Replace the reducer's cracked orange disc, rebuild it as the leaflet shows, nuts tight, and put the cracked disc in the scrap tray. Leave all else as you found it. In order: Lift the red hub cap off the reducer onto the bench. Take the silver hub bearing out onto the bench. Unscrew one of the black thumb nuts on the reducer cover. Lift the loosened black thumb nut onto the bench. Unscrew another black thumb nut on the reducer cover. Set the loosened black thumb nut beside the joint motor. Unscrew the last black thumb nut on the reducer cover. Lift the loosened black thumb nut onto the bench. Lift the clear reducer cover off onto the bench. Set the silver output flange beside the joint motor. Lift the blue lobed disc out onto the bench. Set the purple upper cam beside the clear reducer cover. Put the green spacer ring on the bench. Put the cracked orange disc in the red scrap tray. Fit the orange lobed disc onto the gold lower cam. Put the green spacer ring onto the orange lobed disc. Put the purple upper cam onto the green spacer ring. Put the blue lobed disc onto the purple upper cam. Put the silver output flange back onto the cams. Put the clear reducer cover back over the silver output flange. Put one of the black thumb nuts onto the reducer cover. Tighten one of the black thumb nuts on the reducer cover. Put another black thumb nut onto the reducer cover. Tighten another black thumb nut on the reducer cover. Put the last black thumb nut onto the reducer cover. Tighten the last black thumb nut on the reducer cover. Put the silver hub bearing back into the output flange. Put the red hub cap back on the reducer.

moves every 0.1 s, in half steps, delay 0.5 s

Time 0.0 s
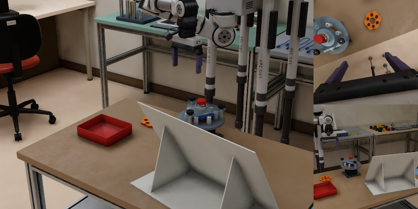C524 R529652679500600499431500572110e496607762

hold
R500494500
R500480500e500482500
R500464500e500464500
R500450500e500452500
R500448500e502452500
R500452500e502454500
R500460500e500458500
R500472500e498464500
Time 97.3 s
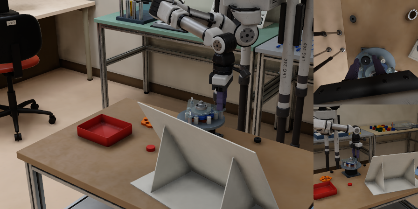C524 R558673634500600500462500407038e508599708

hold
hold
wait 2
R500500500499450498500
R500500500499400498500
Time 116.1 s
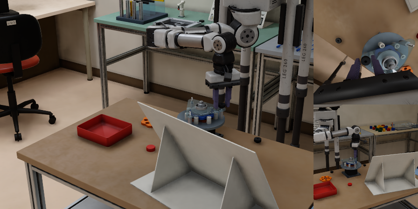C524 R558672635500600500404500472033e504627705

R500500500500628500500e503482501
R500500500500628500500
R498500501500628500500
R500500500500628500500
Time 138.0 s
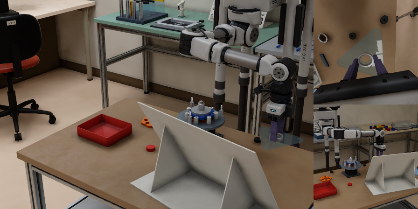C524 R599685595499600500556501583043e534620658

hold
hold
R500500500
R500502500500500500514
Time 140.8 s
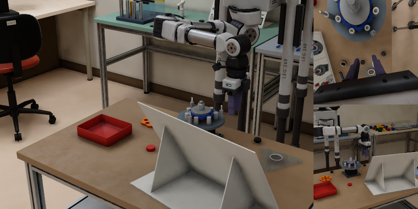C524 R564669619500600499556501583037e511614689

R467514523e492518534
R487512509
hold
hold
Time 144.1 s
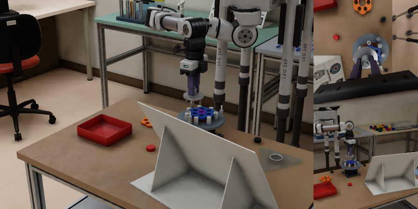C524 R531659636500600500556500583023e503613721

R449600496498500501500
R473602496
R489592498
R499568498
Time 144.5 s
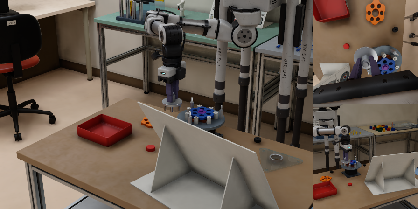C524 R512667635500600500556500583023e502618723

R500542500
R503518501
hold
R500500500
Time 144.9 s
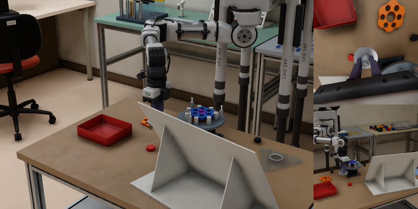C524 R501686634500600500556500583023e501628724

R500500500
R500502500500500500514
hold
hold
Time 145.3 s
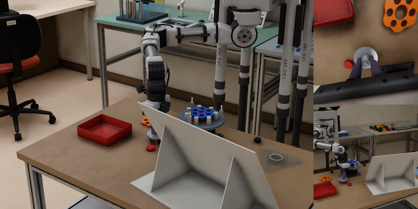C524 R500696634499600500556501583023e501633724

hold
hold
hold
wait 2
R500472500e500496500
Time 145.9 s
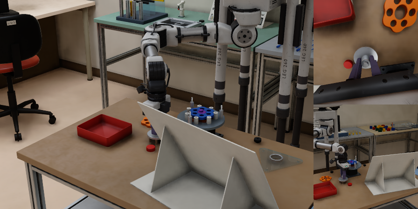C524 R501696634499600500556501583031e501633724

R502446499500500500540e498480501
R511430502500500500540
R524430503500502500540
R548428506500502500540
R572428509502502499540
R588432512502504499540
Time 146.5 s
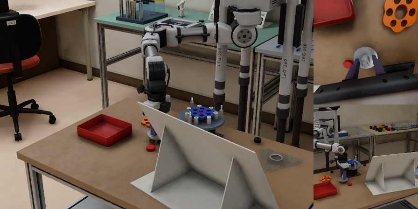C524 R501695634499600500556501583037e501633724

R596440512500504500532
R604458514500504500500
R606480512
R587506510501502497500
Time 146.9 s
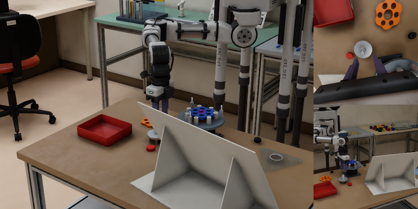C524 R506680634499600499557501582050e501625725

R559526508501502497500
R529536504
R511536502
R502524499
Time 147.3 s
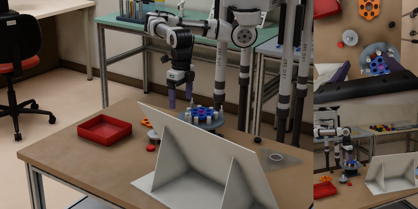C524 R525668637499600499559501581096e502618724

R500510500
hold
hold
R500512500
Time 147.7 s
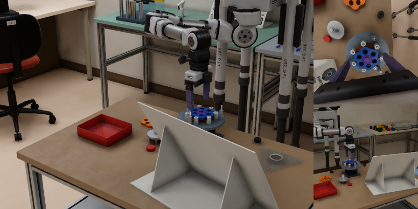C524 R538671638500600499560501580096e502619721

R498524501
R498528501
R500520500
R502510499
R500504500
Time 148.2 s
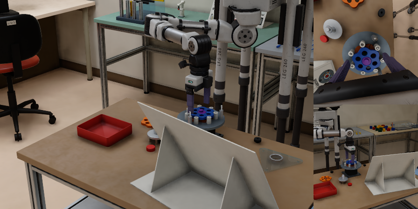C524 R538674638500600499560501580096e502620721

hold
R500500500501500502460
R500500500501500502460
R500500500500500500460
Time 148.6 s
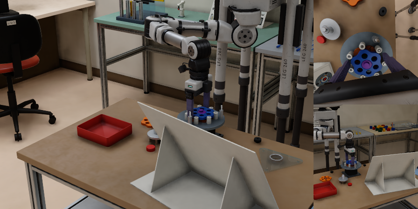C524 R538679638500600499560500580096e501622721

hold
hold
R500500500500500500460
R500500500500500500490
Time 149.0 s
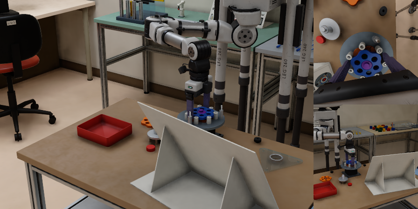C524 R538680638500600499560501580096e501623721

R500500500500500500490
R500500500500500500490
hold
hold
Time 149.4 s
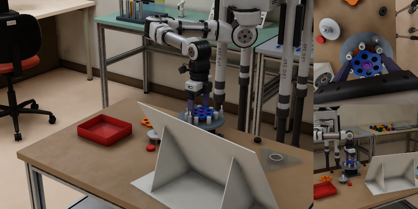C524 R538680638500600499560501580085e501623721

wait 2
R500480500e500498500
R501458497
R509440484
R516438467
R532458437
R542484413
R550514400
R548534400498500501500
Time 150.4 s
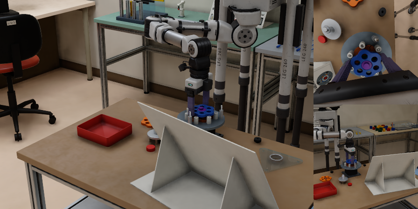C524 R538676638500600499560501580085e502622721

R543558410
R538576421
R530594438
R523604453
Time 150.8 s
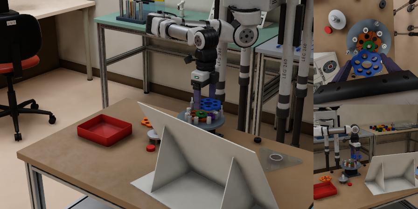C524 R544667627500600500560500580085e504616707

R514606474
R507596488
R501572497
R500546500
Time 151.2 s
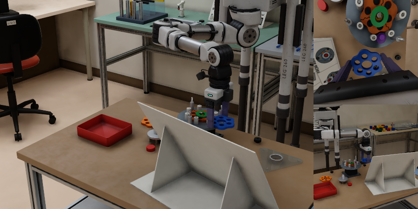C524 R553677608500600500560500580085e511620687

R500522500
hold
hold
R498500501500500500511
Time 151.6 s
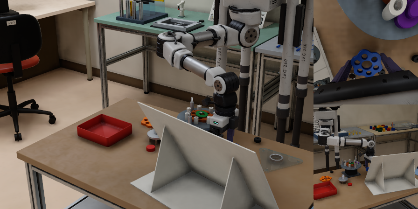C524 R556698602499600500560500580085e514630680

hold
hold
hold
hold
hold
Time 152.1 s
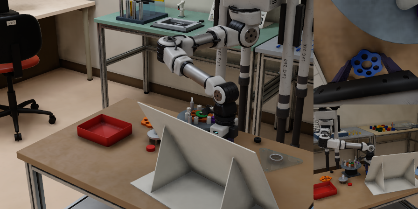C524 R556704601500600499560501580085e514633680

R500478500
R501452502500500500460e496482505
R497424507500500500460
R494412516500500500460
R488404528500498500500
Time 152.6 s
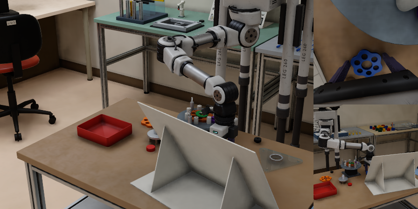C524 R556704602500600499560501580096e514633680

R482406541500498500461
R477412552502496499500
R471420561
R466440574
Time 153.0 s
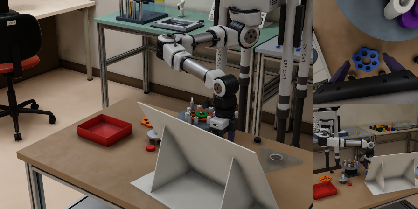C524 R556696602500600499560501580096e513630681

R461460585500498500500
R460480590500496500500e475500590
R464496585
R472514565
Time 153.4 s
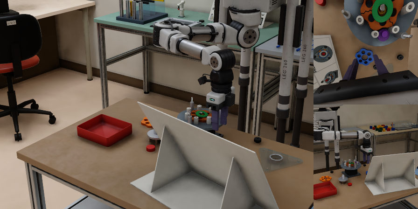C524 R553677610500600499559501581043e510620689

R481528542
R490534521503498501500
R497532507
R500520500
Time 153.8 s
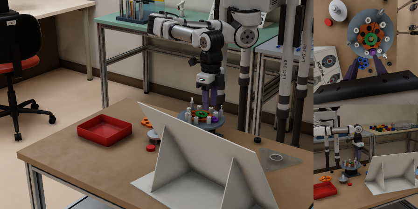C524 R545667626499600498557502582043e504616707

hold
R500500500
hold
R500500500500498500483
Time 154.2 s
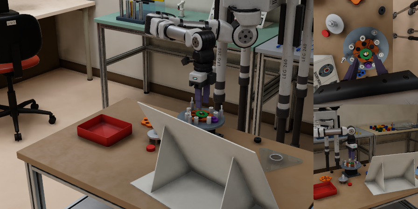C524 R541671636500600499556501583043e502619717

R505498497500478500500
R510498493500456500500
R515496490500430500500
R515496487500416500500
R515496487500412500500
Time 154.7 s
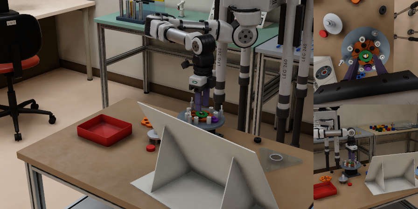C524 R541674636499600500556501583043e502620717

R515498490500420500500
R513498491500430500500
R513498491500440500500
R512500492500444500500
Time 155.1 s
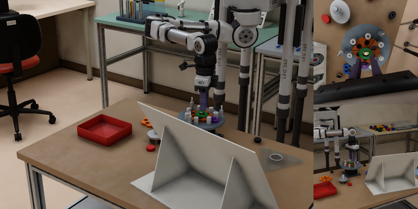C524 R543673635499600499523501597026e502621715

R513504491500446500500
R515508490500444500500
R516512489500444500500
R514512488500452500500
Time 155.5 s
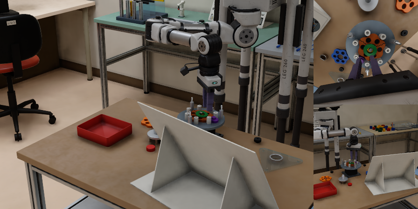C524 R546673633499600499470500595026e503622712

R512510489500464500500
R507506495500480500500
hold
hold
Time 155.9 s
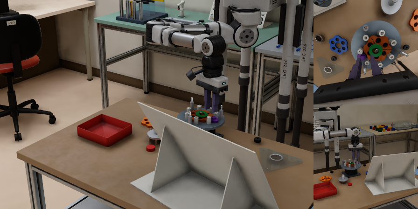C524 R549674631499600499435500576026e503624708

hold
R500510500
R500522500
R502526499
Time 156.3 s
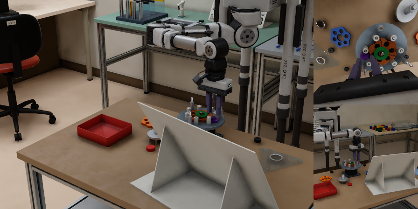C524 R551676629499600499420500560026e504625705

R502522499
hold
hold
R498500501
R500500500500500500474
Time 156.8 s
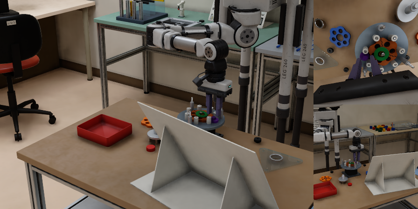C524 R551678629500600499420500560026e504626706

hold
R500500500
hold
hold
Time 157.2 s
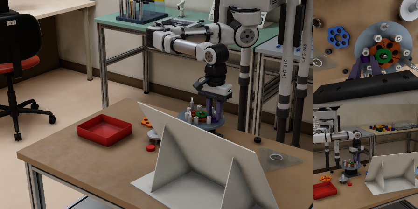C524 R551680629500600499420500560026e504628705

hold
hold
hold
R502484499
